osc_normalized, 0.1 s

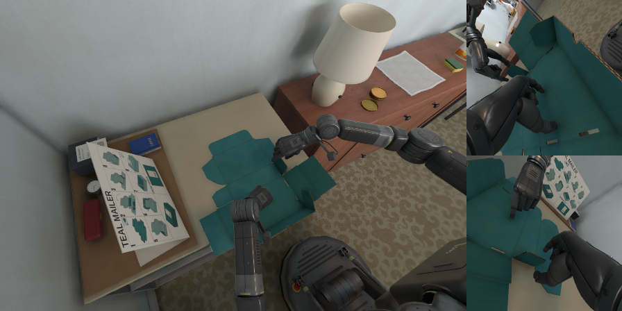R 583 133 868, 15 12 -98, 15 98 14, 31, tips 15 15 124, 15 79 125, 6 44 75, -10 40 66, -22 39 60. L 473 301 818, 22 4 -97, -14 99 1, 49, tips 15 -3 124, 15 -91 125, 6 -43 74, -10 -40 66, -21 -39 60. Base. Camera 308 523 1629, 43 -25 -87, -45 -89 4

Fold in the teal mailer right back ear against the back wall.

[-0.008, 0.005, -0.018, -0.033, -0.009, -0.008, 0.46, 0.000, 0.007, 0.000, 0.000, -0.011, 0.000, 0.000, 0.000, 0.000, 0.000, 0.000, 0.000, 0.000, 0.000, 0.000, 0.000, 0.000, 0.000, 0.000, 0.000, 0.000, 0.29, 0.000, 0.000, 0.000, 0.000, 0.000, 0.000, 0.000, 0.000, 0.000, 0.000, 0.000, 0.000, 0.000, 0.000, 0.000, 0.000, 0.000, 0.000]
